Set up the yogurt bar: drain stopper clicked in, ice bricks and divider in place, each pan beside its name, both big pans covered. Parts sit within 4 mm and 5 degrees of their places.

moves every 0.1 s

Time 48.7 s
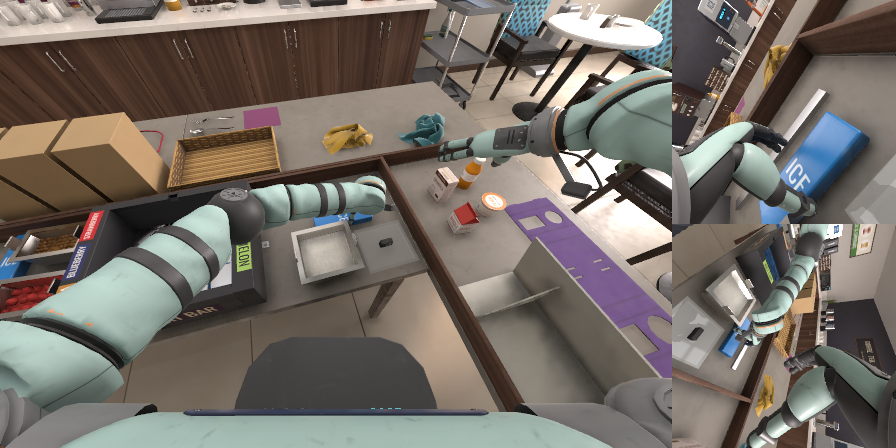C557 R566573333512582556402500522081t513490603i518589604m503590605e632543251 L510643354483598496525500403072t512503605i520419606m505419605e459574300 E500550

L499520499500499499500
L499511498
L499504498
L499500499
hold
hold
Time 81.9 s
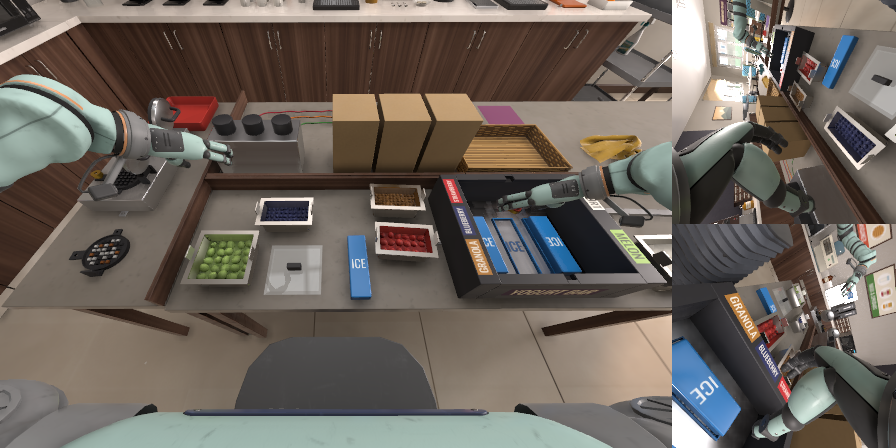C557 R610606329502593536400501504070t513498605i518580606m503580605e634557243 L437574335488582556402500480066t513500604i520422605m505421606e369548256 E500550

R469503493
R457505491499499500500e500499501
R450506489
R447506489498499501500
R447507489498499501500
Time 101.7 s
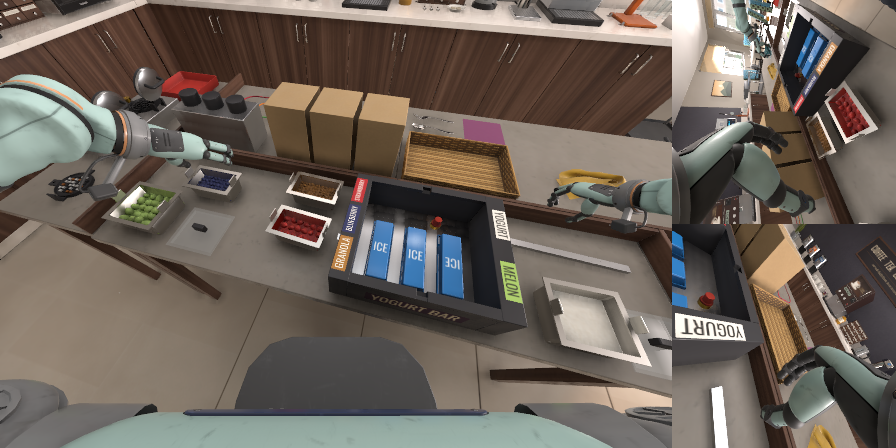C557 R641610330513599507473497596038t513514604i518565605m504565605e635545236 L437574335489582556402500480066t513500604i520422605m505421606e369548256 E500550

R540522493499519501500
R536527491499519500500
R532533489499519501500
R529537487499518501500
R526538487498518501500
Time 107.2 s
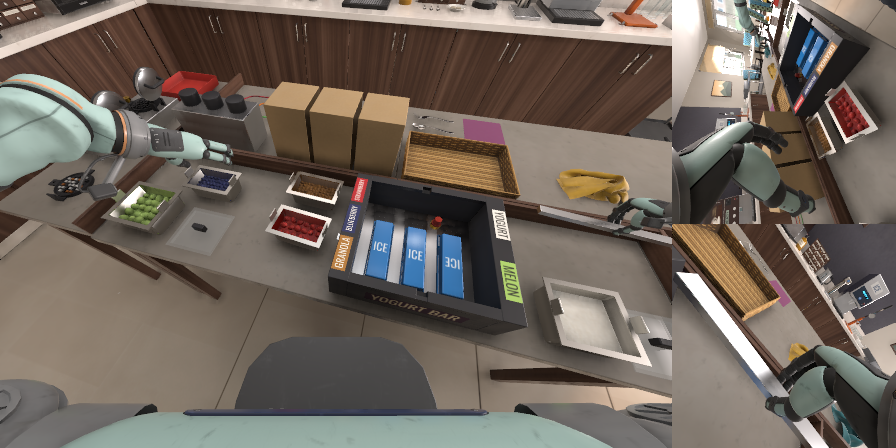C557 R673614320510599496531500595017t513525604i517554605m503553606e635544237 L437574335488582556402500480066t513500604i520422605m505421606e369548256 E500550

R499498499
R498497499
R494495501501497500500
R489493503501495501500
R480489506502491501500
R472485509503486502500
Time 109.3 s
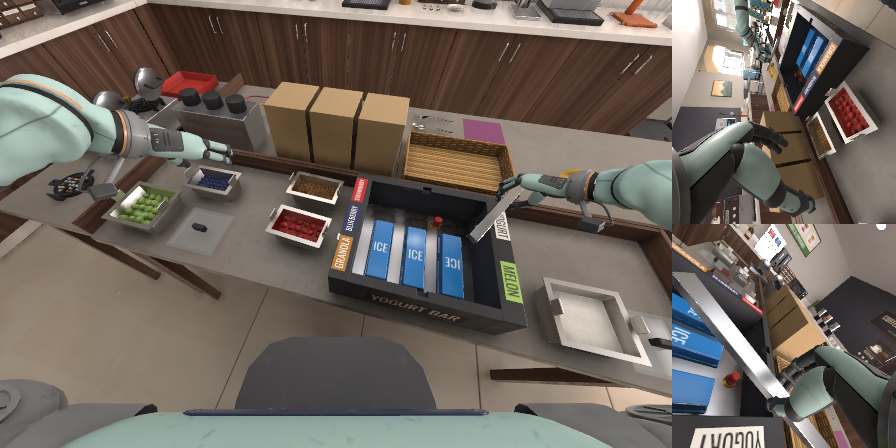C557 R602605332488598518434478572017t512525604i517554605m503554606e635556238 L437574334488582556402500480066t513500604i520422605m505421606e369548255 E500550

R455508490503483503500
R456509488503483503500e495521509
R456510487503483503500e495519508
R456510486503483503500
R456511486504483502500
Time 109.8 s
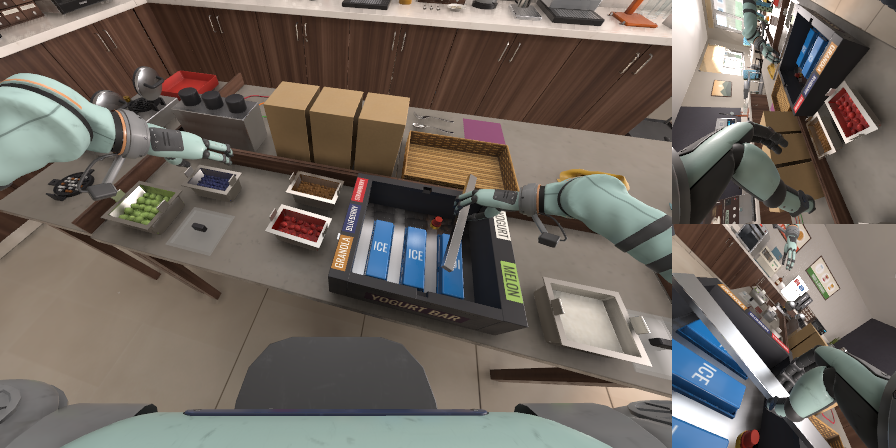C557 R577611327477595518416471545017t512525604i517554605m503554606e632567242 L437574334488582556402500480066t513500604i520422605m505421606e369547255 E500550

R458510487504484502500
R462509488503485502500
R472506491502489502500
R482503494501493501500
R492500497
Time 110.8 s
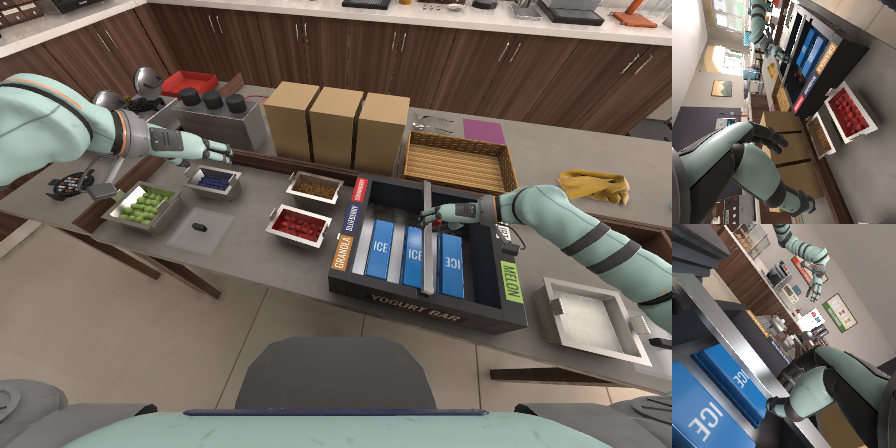C557 R559616322469594517409466522017t512525604i517554605m503554606e627578248 L437574334488582556402500480066t513500604i520422605m505421606e369547255 E500550

R500499499
R500500499499501500500
R501502498499502499500
R501504498499502499500
R500506499
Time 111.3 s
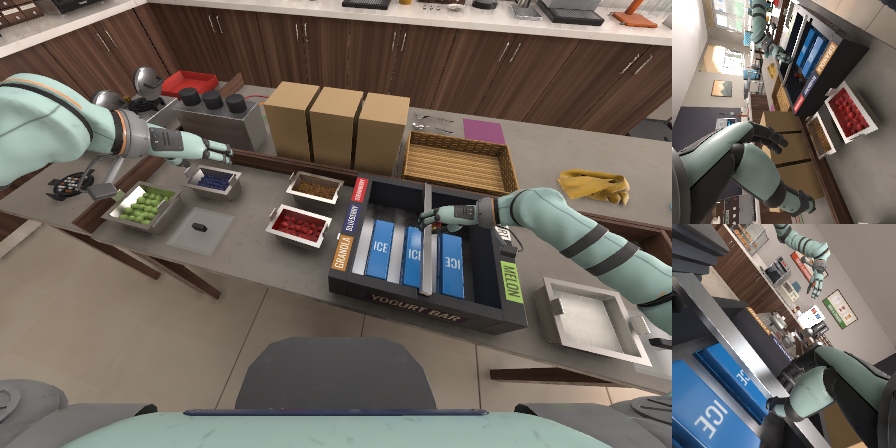C557 R559618321470594516409467524017t512525604i517554605m503554606e627578247 L437574334488582556402500480066t513500604i520422605m505421606e369547255 E500550

R500506500500501500500
R501503502
R501501503
R501501502502500499500
R501502500503500499500
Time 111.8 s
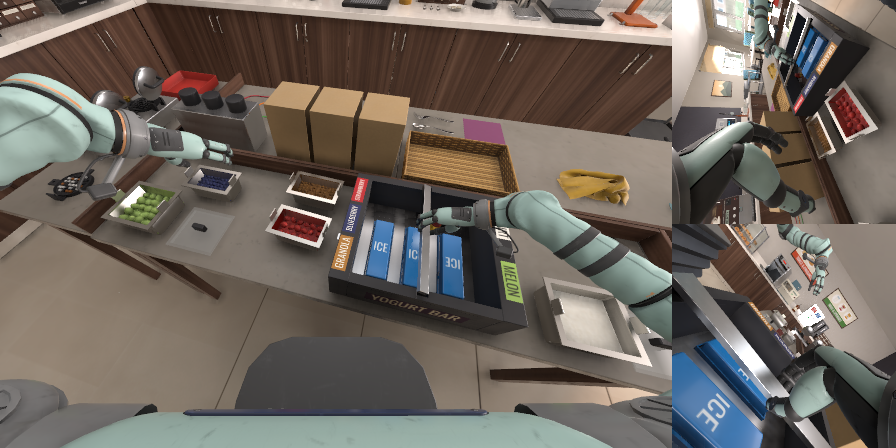C557 R559621323471594518409467524017t512525604i517554605m503554606e627580248 L437574334489582556402500480066t513500604i520422605m505421606e369547255 E500550

R502501499
R503501498502500499500
R504500497501500498500
R503498497499500497500
R500498498498500492500
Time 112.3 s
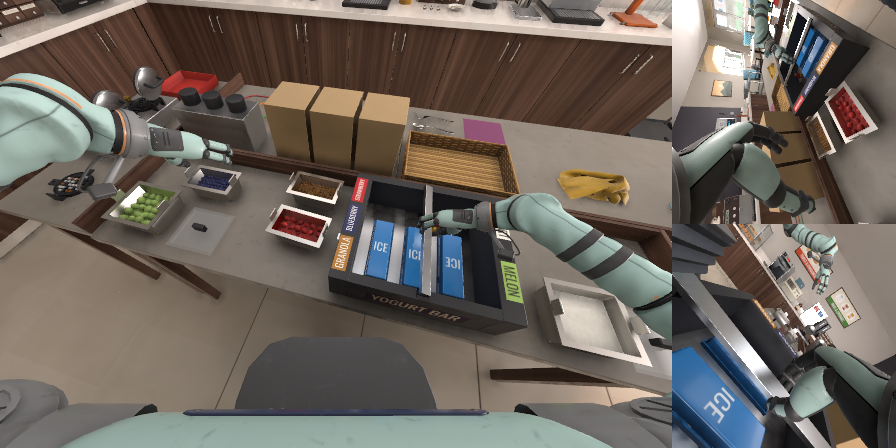C557 R561622322474595519408470524017t512525604i517554605m503554606e627579246 L437574334489582556402500480066t513500604i520422605m505421606e369547255 E500550

R498499498497500486500
R498500499496500484500
R497500499496500484500
R498501500497500487500
R498502500497500490500
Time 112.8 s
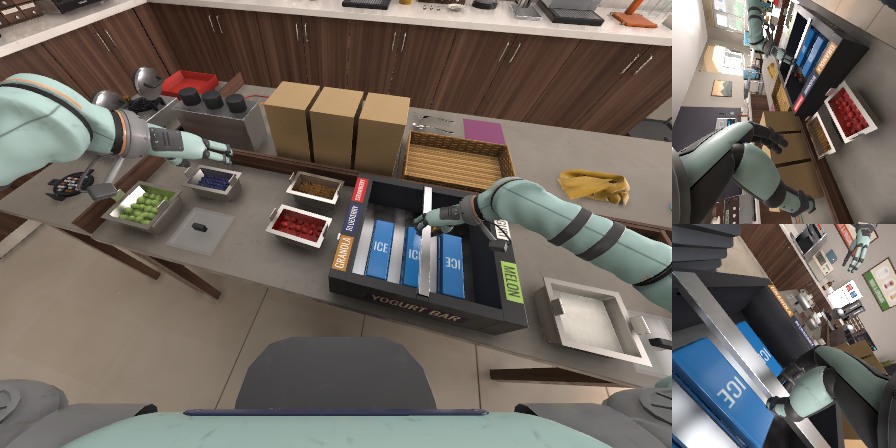C557 R560623322501599511403499525017t512525604i517554605m503554606e627572256 L438574334488582556402500480066t513500604i520422605m505421606e370547255 E500550

R498502499
R499501499
R500500499
hold
hold
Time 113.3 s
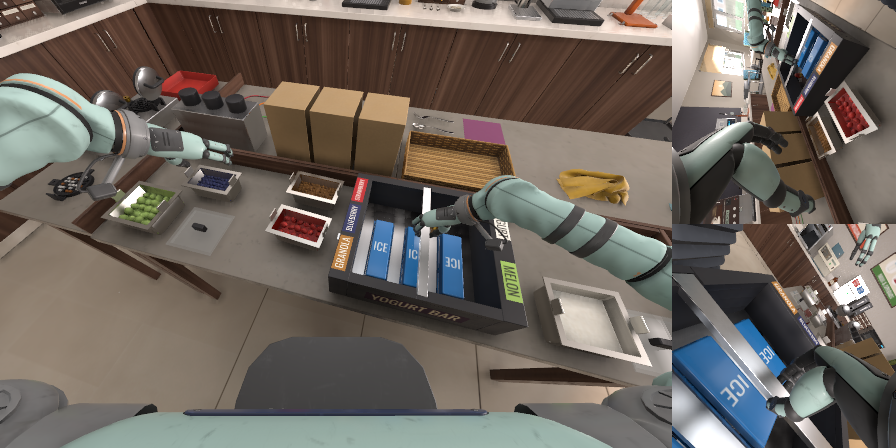C557 R560624322504599510403501525017t512525604i517554605m503554606e626572258 L437574334488582556402500480066t513500604i520422605m505421606e369547255 E500550

hold
Rt501511497i500493498m500495498
Rt500501500i500500501m500499500
Rt500499500i500501500m500501500
Rt500499500i500502500m500502500
Rt500499500i500502500m500503500
Rt500498500i500503500m500503500
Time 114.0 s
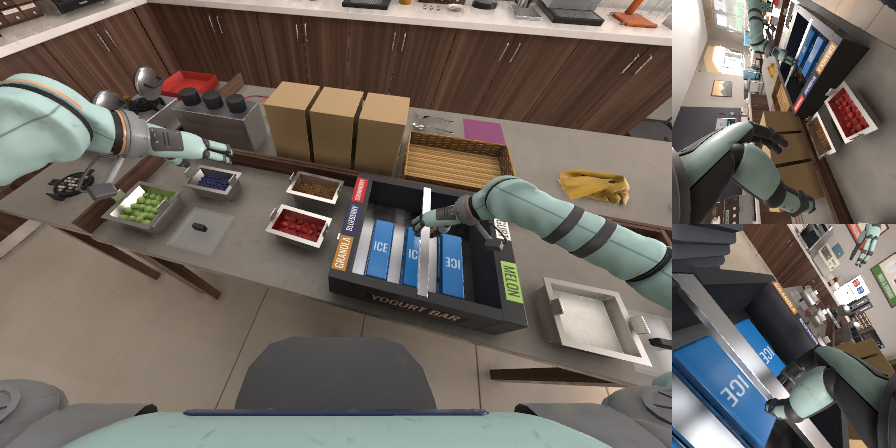C557 R560625322504599510403501525022t512522605i517556606m503556606e626572258 L437574334489582556402500480066t513500604i520422605m505421606e369547255 E500550

Rt500493500i500507500m500506500
Rt501494500i501505500
hold
Rt501499500
hold
hold
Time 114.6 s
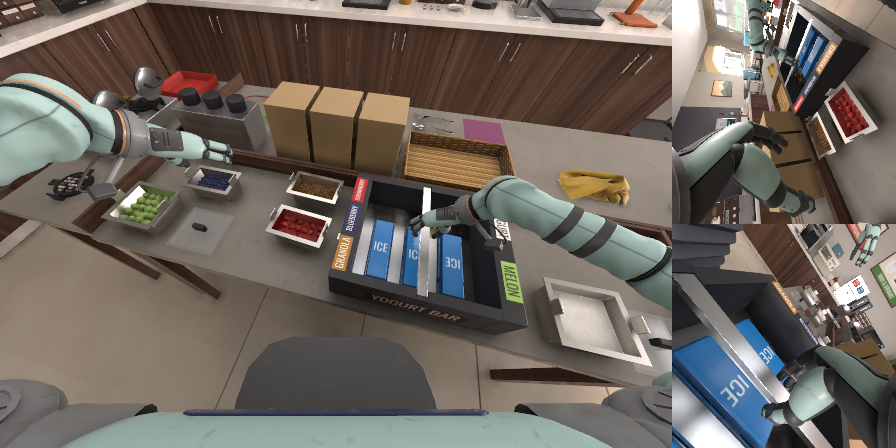C557 R560625322504599510403501525033t513516605i518562606m503562606e626572258 L437574334488582556402500480066t513500604i520422605m505421606e369547255 E500550

R500497499
R500493499
R500485499
R500474499
R500467499
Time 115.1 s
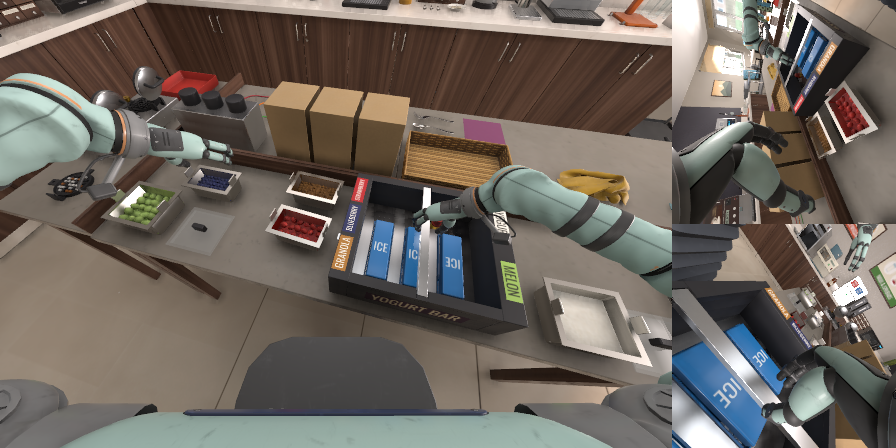C557 R560618322504599511403501525033t513516605i518562606m503562606e627568258 L437574334488582556402500480066t513500604i520422605m505421606e369547255 E500550

R500465499
R500469498
R499478499
R499488499
R500495499
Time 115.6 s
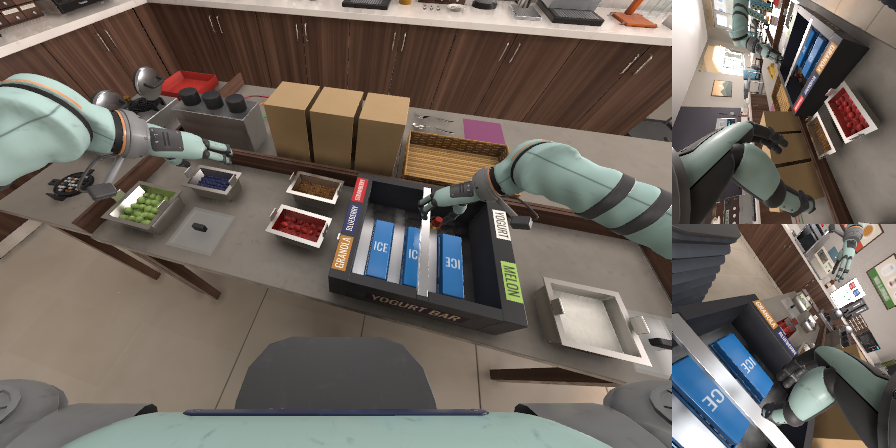C557 R559605322504599510403501525033t513516605i518562606m503562606e628560259 L437574334489582556402500480066t513500604i520422605m505421606e369547255 E500550

hold
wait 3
R501499499
hold
hold
hold
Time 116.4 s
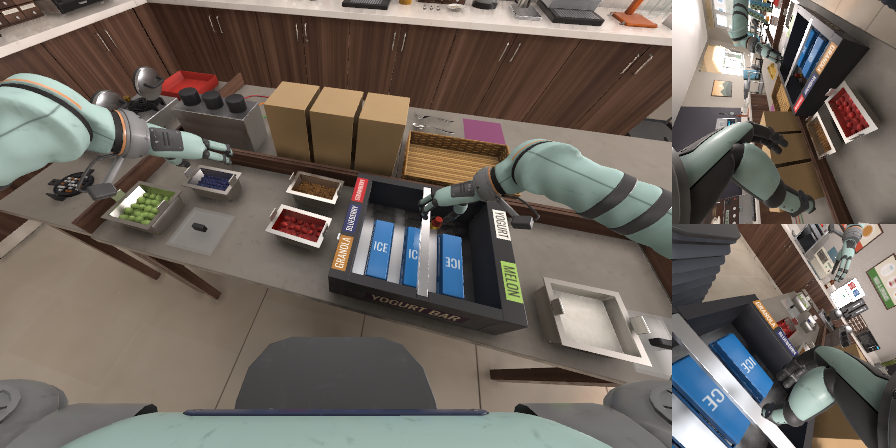C557 R560605322504599510403501525033t513516605i518562606m503562606e629560259 L437574334488582556402500480066t513500604i520422605m505421606e369547255 E500550

R494500500501500499500t500503499i500498499m501498499 L503505501501502500500t500494500i500505500m500505500
R486501501503500499500t501511498i500493499m501496499 L506514503501505500500t500489500i500511500m500511500
R473503502505501499500t500503500i500497500m500497500 L510526507501510500500t500488500i500512500m500511500
R462505503506502499500t500507499i500496499m500497499 L515537510502514500500t500489500i500511500m500512500
R455506504508502498500t501517495i500489497m500493498 L518543512503516500500t500489500i500511500m500512500
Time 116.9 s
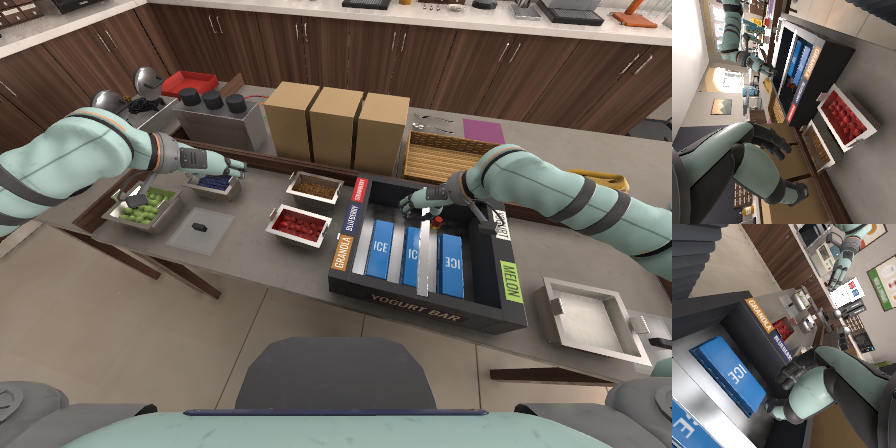C557 R549607324506598516404502527023t513523604i517557605m503559605e624565266 L442585338497581559400500494041t513488605i520434605m505434606e372558260 E500550

R452506505509502498500t500503500i500497500m500498500 L518545512503516500500t500491500i500505500m500506500
R452506504509501498500t499493502i500504502m500501501 L517546510503516500500t500497500i500505500m500505500
R452506503508501498500i500507502 L516546509503516500500t500501500i500501500
R452506504508502498500 L513546508503515500500t501493498i499506499m500506498
R452507504509502498500t500497500 L509544506503513500500t500498500i500501500m500500499
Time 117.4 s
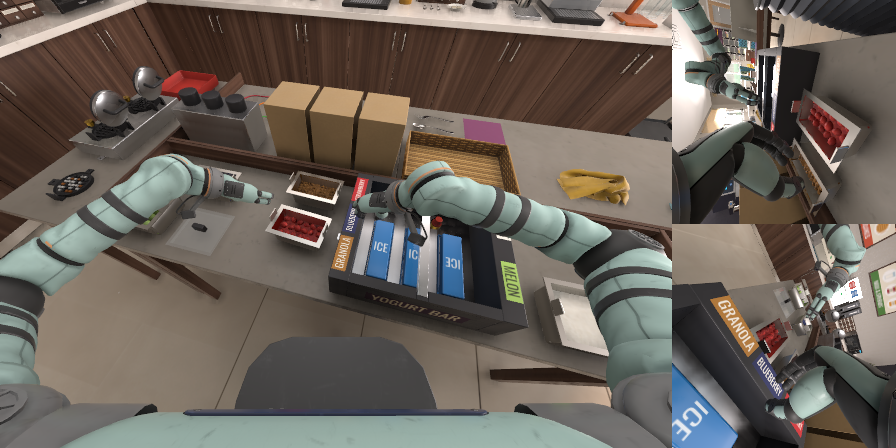C557 R520612328512594532405502530023t512522605i518558606m503557605e607577281 L453614344517578561404500527021t513478604i520444605m505445605e382579266 E500550

R452509504509502498500 L506532503502509500500m500499500
R454512504509501498500e455526513 L504519501501505500500
R458516504508501498500 L502508500501502500500
R462519503507502499500
R472516501506501499500
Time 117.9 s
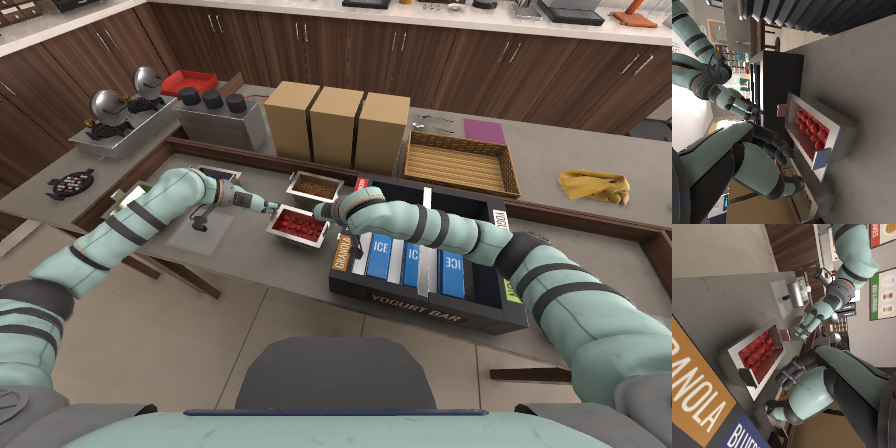C557 R496620331516588545406500534024t512521604i518558606m503557605e584590288 L454622345522576561406500533024t513479605i520443605m505443605e387586266 E500550

R484511500504500499500
R494505500502500500500
R499501500
hold
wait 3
R502498499
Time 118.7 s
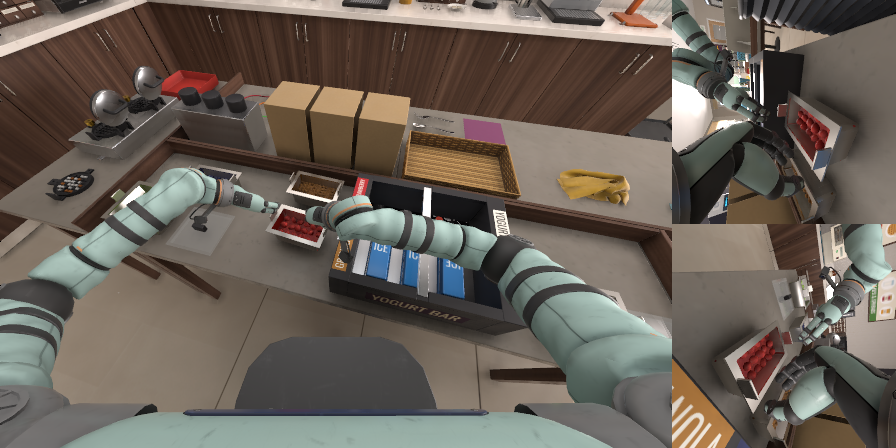C557 R493622331517586547406500534024t512521604i518558606m503557605e579592288 L454622345522576561406500533024t513479605i520443605m505443605e386586266 E500550

hold
hold
hold
R501501499 L501502499
R501505499 L501505499500501501500
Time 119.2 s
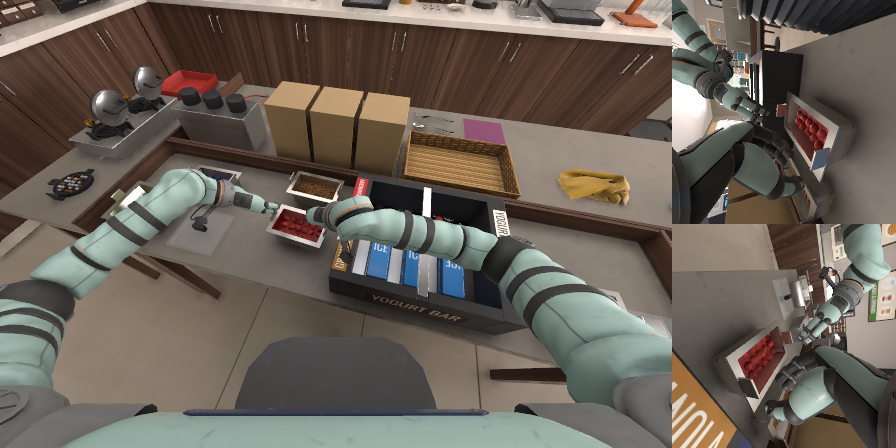C557 R494623331517586547406500534024t512521604i518558606m503557605e579592288 L454623345522577561406500533024t513479605i520443605m505443605e387586266 E500550

R501509499 L501509499
R501513499 L501513499
R500517498 L501517499
R500519498 L501518499
R501514499 L501514498
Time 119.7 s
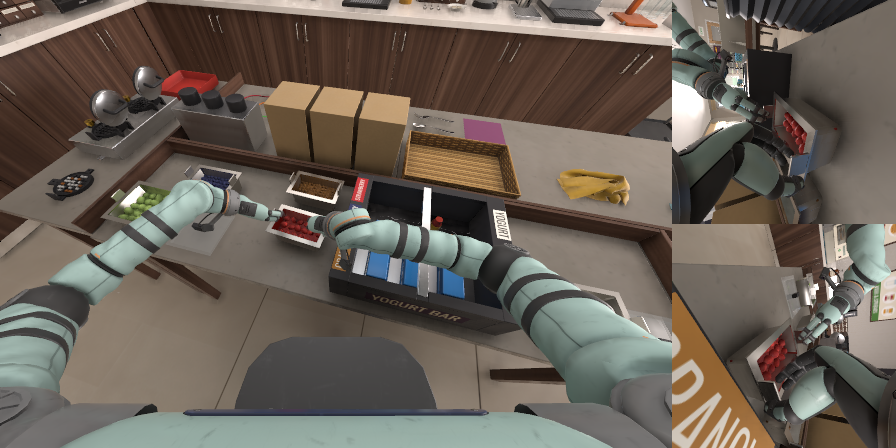C557 R493632331517586547406500534024t512521604i518558606m503557605e579596285 L454632345522577560406500534024t513479605i520443605m505443605e389590265 E500550

R501507499 L501507498
R501503499 L501502499
hold
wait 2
Rt500505500i500494500m500495500 Lt500494500i500506500m500505500
hold
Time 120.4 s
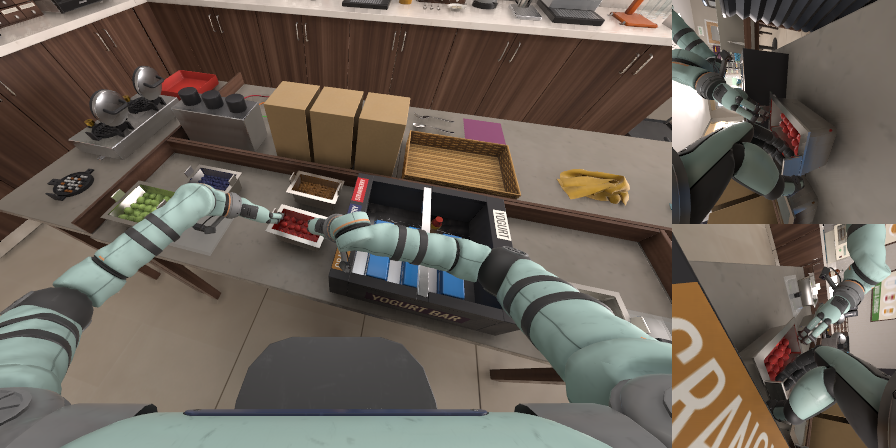C557 R493634331517586547406500534024t512521604i518558606m503557605e579597284 L454634345522577560406500534024t513479605i520443606m505443605e390592265 E500550

R501498499t500505500i500494500m500495500 Lt500495500i500506500m500505500
Rt500504500i500494500m500495500 Lt500495500i500506500m500505500
Rt500504500i500494500m500495500 Lt500495500i500506500m500505500
Rt500504500i500493500m500495500 Lt500495500i500506500m500505500
Rt500504500i500493500m500495500 Lt500495500i500507500m500506500
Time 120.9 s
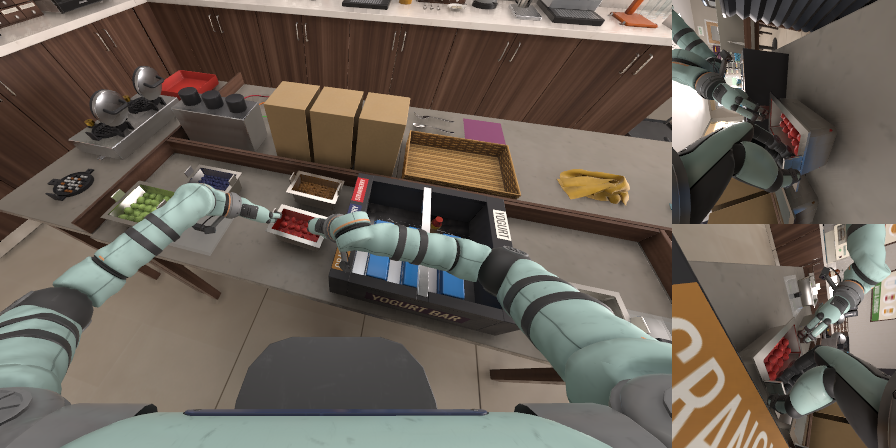C557 R493634331517586547406500534006t513529604i518547606m503548605e579597284 L454634345522577560406500534005t513470605i520453606m505452606e390592265 E500550

Rt500504500m500495500 Lt500495500i500502500m500506500
Rt500505500i500498499m500495500 Lt500494500i499501499m500501500
Rt500505500i500499499m500500499 Lt501488495i497509497m499506496
Rt501511495i499488495m500496497 Lt503477488i496515493m499512492
Rt503523489i498480491m501492495 Lt503476487i496516493m499513492
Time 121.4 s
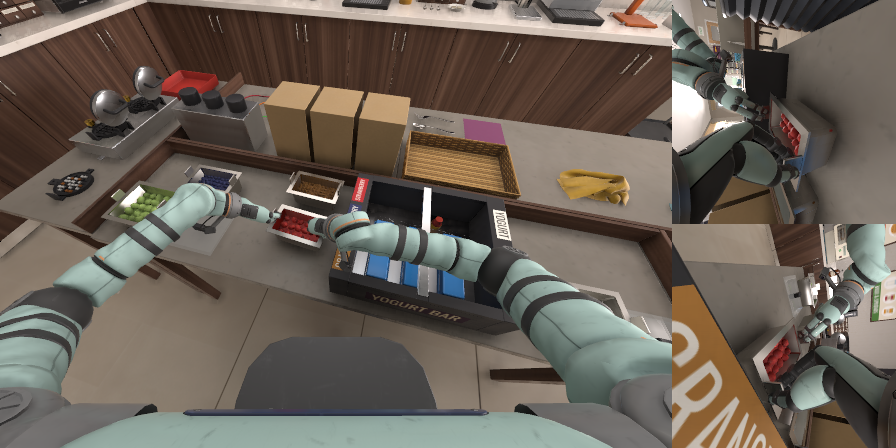C557 R493633331517586547406500534000t513532605i518544606m503545605e579597284 L455634345522577560406500534000t513466604i521455606m506455605e390592265 E500550

Rt505531482i497475487m501488494 Lt503476487i495516493m498513493
Lt503473485i494516492m496513492
Rm500490495 Lt503470483i493517492m499514492
Ri497476487
R501496499 L499496500
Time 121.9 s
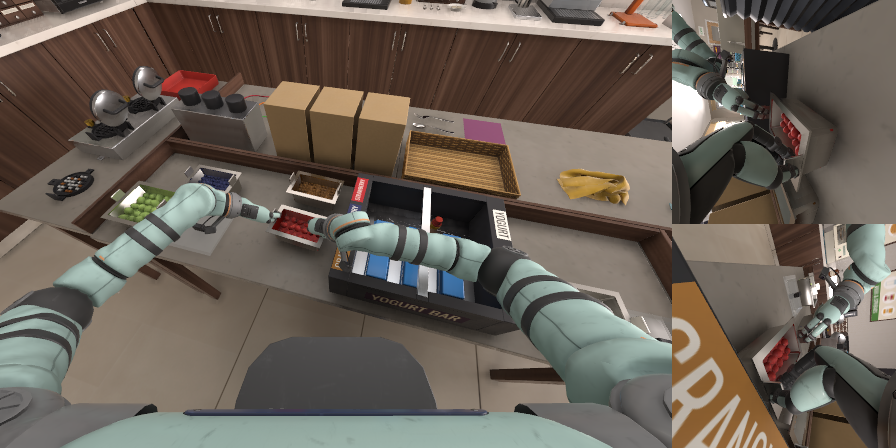C557 R493633331517586547406500534000t513533604i518543606m506544605e579597284 L455634345522577560406500534000t514466604i521455606m504455605e390592265 E500550

R501491499 L499491500i494518491
R501479499 L500479499
R502465498 L500465499
R502455498 L500454499
R502451499 L500449499
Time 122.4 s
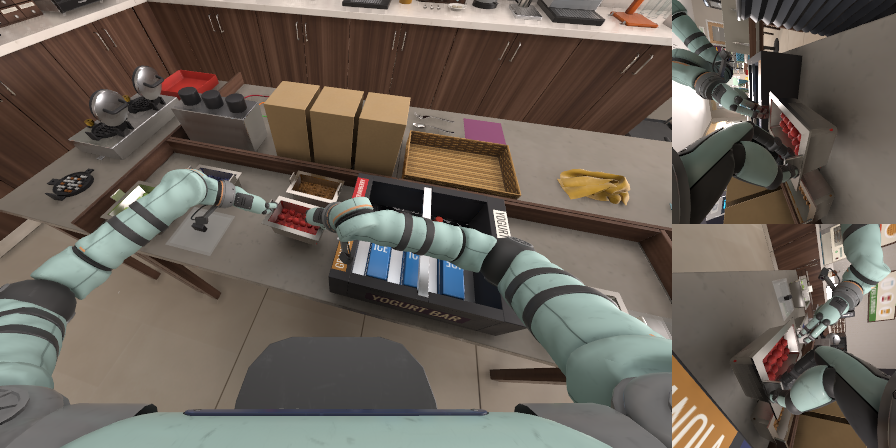C557 R493620331517587547406500534000t513533604i518543606m507544605e579592288 L455620345522577560406500534000t514466604i521456606m504455605e386585267 E500550

R502450499 L500449499
R502451499 L500450499
R502458499 L500458499
R502470499 L500470499
R501482498m497489494 L500481499
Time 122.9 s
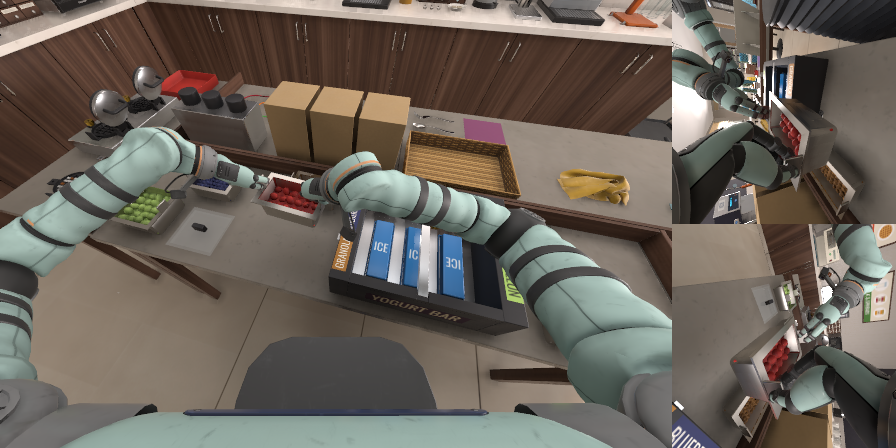C557 R493599331517586547406500534000t513533604i518543606m507544605e578581295 L455600345522577560406500534000t514466604i521456606m504455605e382573270 E500550

hold
R502497499
hold
hold
R508496500 L506495500t502470483i494519490
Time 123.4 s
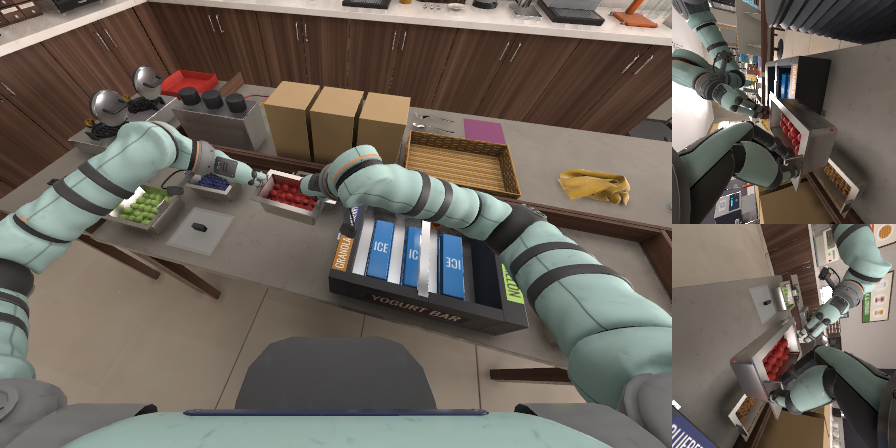C557 R493597331517586547406500534000t514533604i518543606m507544605e577580296 L455597345522577560406500534000t514466604i521456606m504455605e382572270 E500550

R515493502 L514492502
R527489505 L525487504
R537485507500499500500 L535484506501499500500
R544485509t505530482m497488493 L541484507501498500500
R547487510500499500500 L544486508500498500500
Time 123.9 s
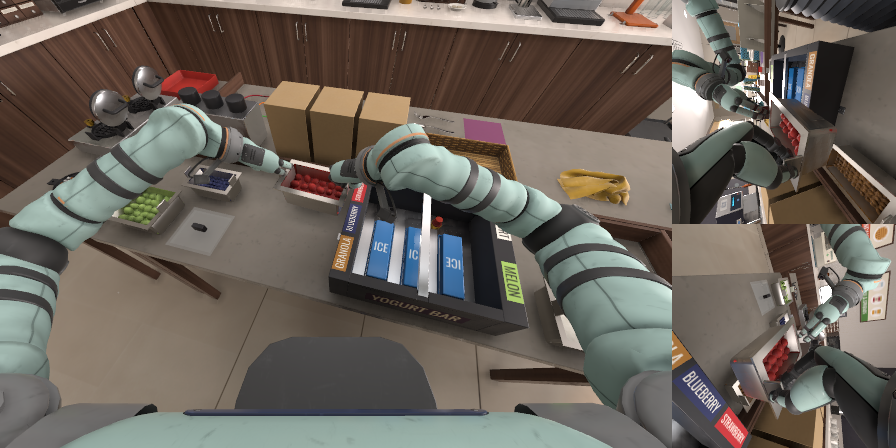C557 R511591335516587548405500532000t514533604i518543606m505544605e591576292 L472591348521577561406500533000t512466604i519455606m504455605e389571280 E500550

R548491510500498500500 L546490508500498500500
R548495510t505530483m500490495 L546493508
R548497510500499500500 L546495508501498500500
R549498510500499499500 L546497508
R548501510500499499500m499489494 L546499508501499500500
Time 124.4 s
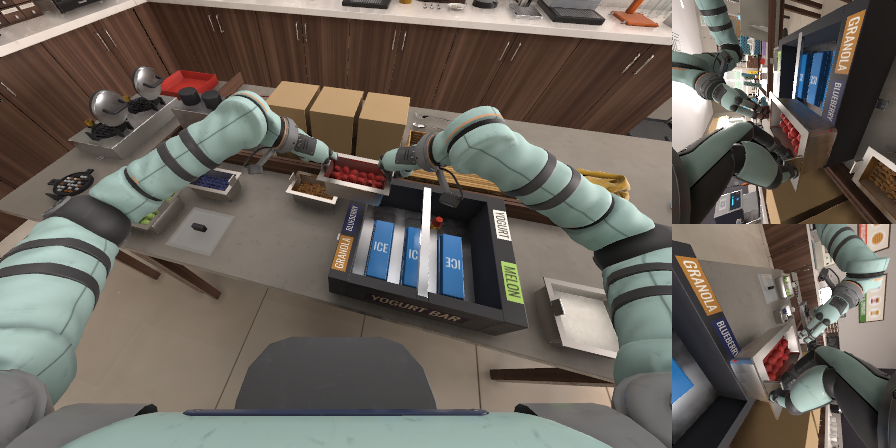C557 R536589341514587548404499529000t514533604i518543606m506544605e610572280 L497589353519577561405499530000t512466604i519455606m504455605e407571294 E500550

R547504510 L545502508501498500500
R546508510501499500500 L543507507
R544512509m497488493e516504476 L542512507501498500500
R541517508500499499500e511507479 L539516507
R536518508500499499500 L534517506
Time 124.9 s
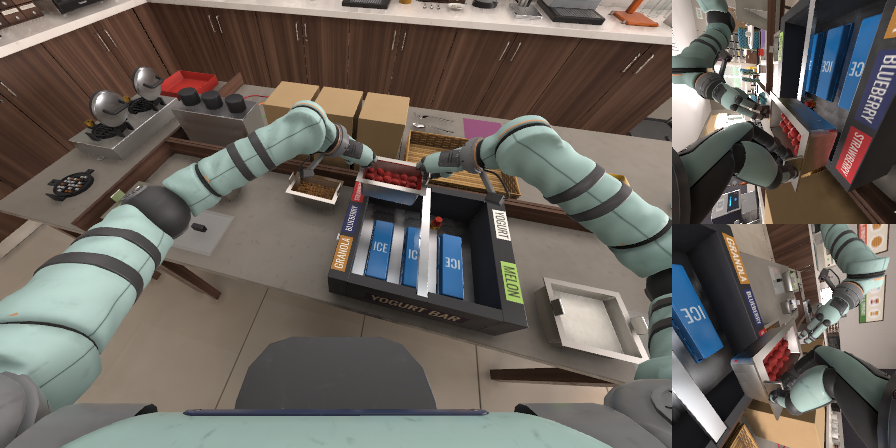C557 R557596346513587549404499527000t514533604i518543606m504544605e621572267 L518596358517577562404499528000t512466604i519456606m504455605e427573301 E500550

R526514506m500491495 L524513503500499500500
R516508503 L514507501
R507502500 L505502500501499500500t502471484
Ri497476487m499489494 L500499499
hold
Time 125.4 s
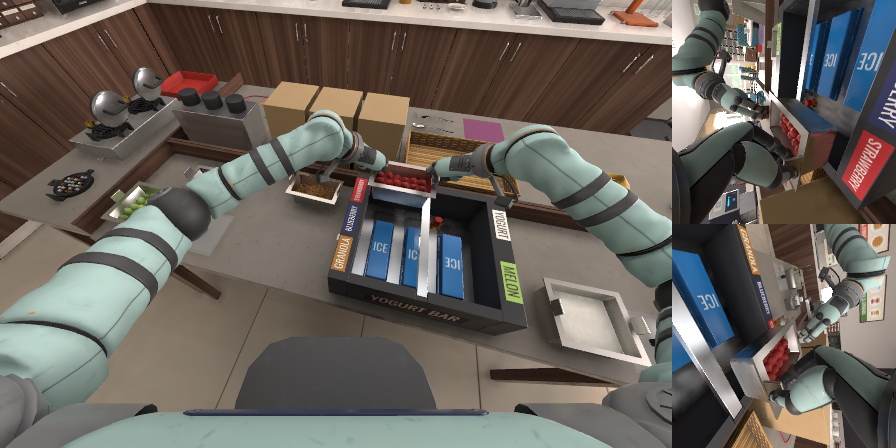C557 R565601348513586549404499527000t514533604i518543606m506544605e622573263 L526601359517577562404499527000t512466604i519455606m504455605e435575301 E500550

hold
R500500499 L498499499
R499501499 L497500499
R498503498500499499500 L496503499
R498506498 L496507499500499499500
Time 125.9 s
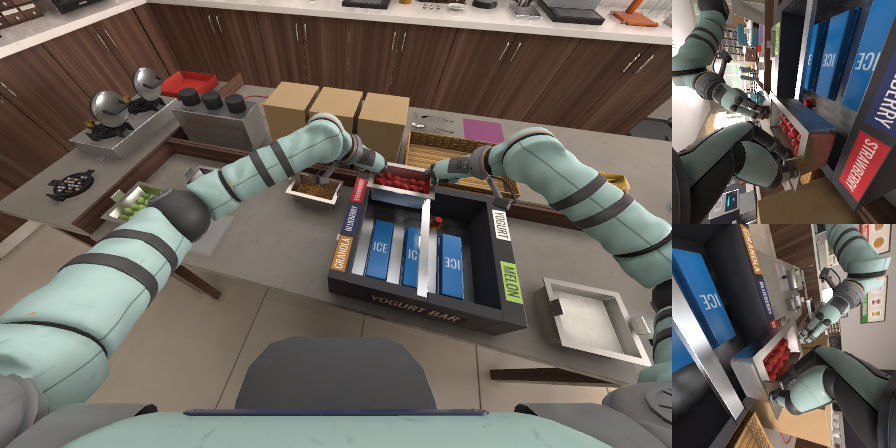C557 R565602348513586549403500526000t514533604i518543606m506544605e622574263 L525602359517576562404499527000t512466604i519455606m504455605e435575301 E500550

R499515499 L497515499
R499523499 L497523499
R499527499 L498527499
R500527499 L498526499
R500521498 L498520499
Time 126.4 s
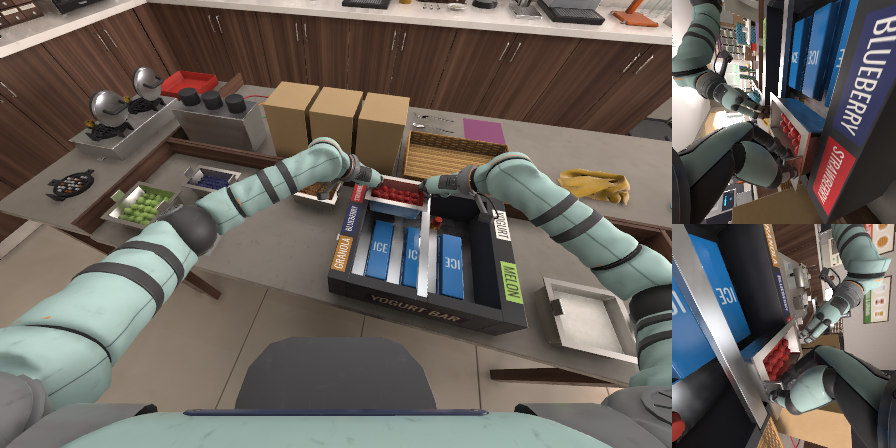C557 R565616348513586549403500526000t514533604i518543606m506544605e620581261 L525616359517577562404500526000t512466604i519456606m504455605e436582298 E500550

R500514498 L498514498
R499509498 L498509498
R499504498 L497505499
R500501498 L498501499
hold
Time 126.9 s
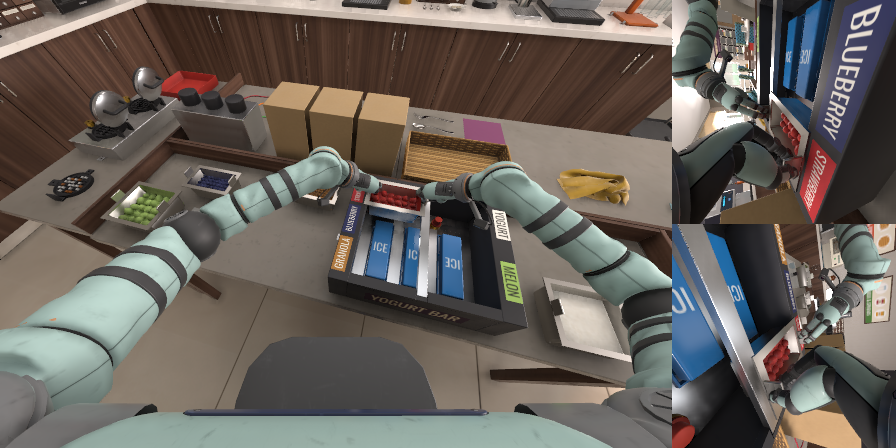C557 R565620348513586549403500526000t514533604i518543606m506544605e619583260 L525620359517576562404500526000t512466604i519456606m504455605e437584297 E500550

R500499499
hold
Rt504524489i498482492m498490495 Lt501477489i497515493m500511494
Rt501509497i499494498m499497499 Lt500492497i499505498m500504498
Rt500499500i500501500m501500500 Lt500501500i501500500m501500500
Rt501499500m503501500 Lt501501500i501499500m502499500
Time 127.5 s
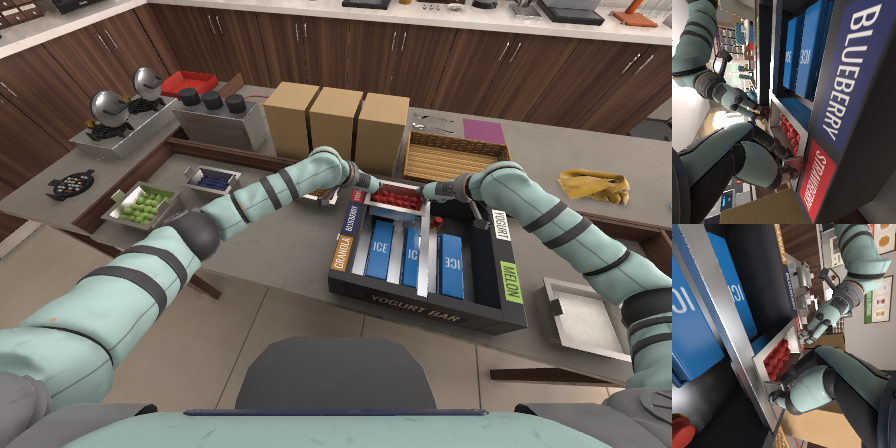C557 R565620348513586549403500526000t513532604i518544606m504544605e619583260 L525620359517576562404500526000t511467604i519454606m502454605e437584297 E500550

Rt501499499i500502500m501502499 Lt501502500i500499500m501499500
Rt501499499i500503500m501502499 Lt500502500i499498500m500498500
Rt500495500i500508500m501506500 Lt500505500i500494499m500495499
Rt500493500i500515499m499506500 Lt500505500i500493498m501494499
Rt499496500i500511498 Li500495499
